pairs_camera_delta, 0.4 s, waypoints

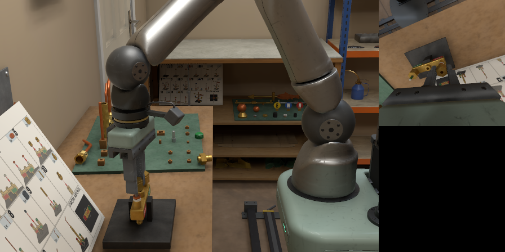R -102 108 939, 2 94 34, -30 33 -90, 26. Base. Camera 549, -2 -94 -35

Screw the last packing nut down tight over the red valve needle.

position x=+0 y=+10 z=+4 grip=-26
